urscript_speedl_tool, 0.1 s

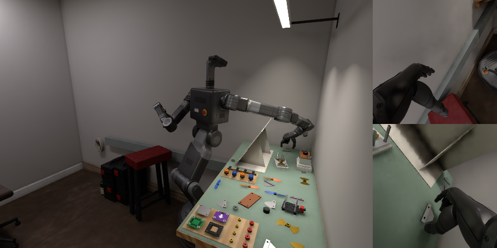R 792 570 1473, 8 97 21, -93 0 38, 45, tips 15 6 125, 15 87 126, 6 44 74, -10 40 66, -21 39 60. L -167 510 1874, 0 100 0, -84 0 -54, 96, tips 15 12 123, 21 -106 124, 4 -106 125, -13 -107 122, -28 -104 102. Base. Camera 1463, 0 25 97, 100 0 0

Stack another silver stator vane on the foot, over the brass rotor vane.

speedl(in_tool([0.012, 0.003, 0.066, 0.00, 0.00, 0.00]), a=5) # right
rq_move(135) # right
set_thumb([0.000, 0.000, 0.000]) # right
set_index([0.000, 0.000, 0.000]) # right
set_middle([0.000, 0.000, 0.000]) # right
set_ring([0.000, 0.000, 0.000]) # right
set_little([0.000, 0.000, 0.000]) # right
speedl(in_tool([0.000, 0.000, 0.000, 0.00, 0.00, 0.00]), a=5) # left
rq_move(0) # left
set_thumb([0.000, 0.000, 0.000]) # left
set_index([0.000, 0.000, 0.000]) # left
set_middle([0.000, 0.000, 0.000]) # left
set_ring([0.000, 0.000, 0.000]) # left
set_little([0.000, 0.000, 0.000]) # left
set_base([0.000, 0.000, 0.00])
